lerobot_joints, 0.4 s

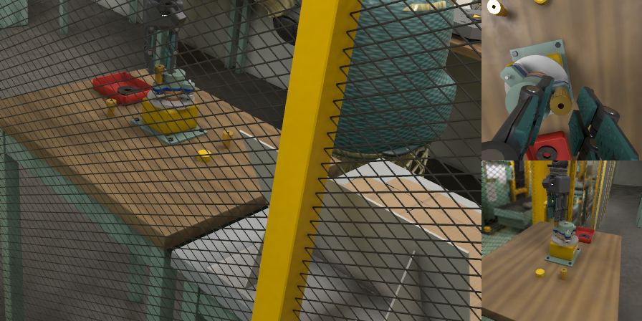R joints 144 30 43 100 -47 -74 -13, 723 -152 177, 0 0 -100, 84 -54 0, 31. Torso joints 433. Camera 1785 897 726, -71 -53 -46, -64 76 12
{"j1.pos": 143.7, "j2.pos": 29.8, "j3.pos": 43.0, "j4.pos": 99.8, "j5.pos": -46.6, "j6.pos": -73.5, "j7.pos": -12.9, "grip.pos": 27, "t1.pos": 433.0}

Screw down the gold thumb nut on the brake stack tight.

{"j1.pos": 137.4, "j2.pos": 34.6, "j3.pos": 52.8, "j4.pos": 99.8, "j5.pos": -53.5, "j6.pos": -79.5, "j7.pos": -60.2, "grip.pos": 27, "t1.pos": 432.6}
